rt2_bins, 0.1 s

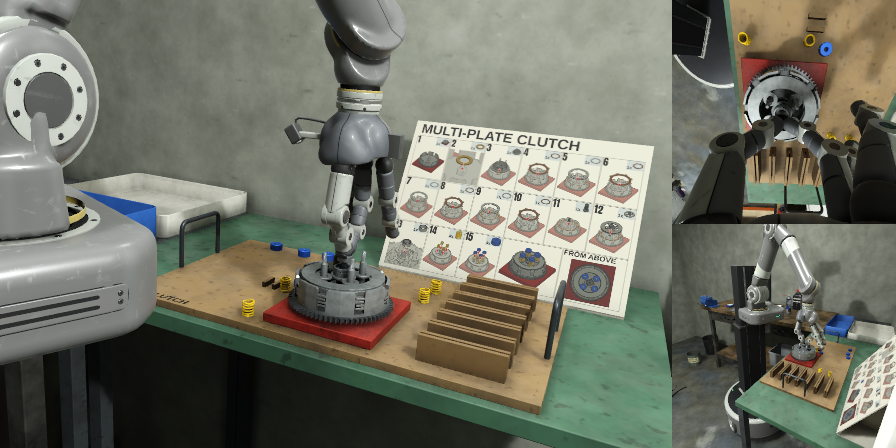R 496 37 127, 0 0 -100, 92 40 0, 0, tips 0 -13 176, 30 96 176, 0 9 178, -30 103 174. Camera -69 -545 360, 66 71 -25, 74 -66 7

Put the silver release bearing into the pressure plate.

0 128 128 125 128 128 128 255 128 128 128 128 128 128 128 128 128 128 128 128
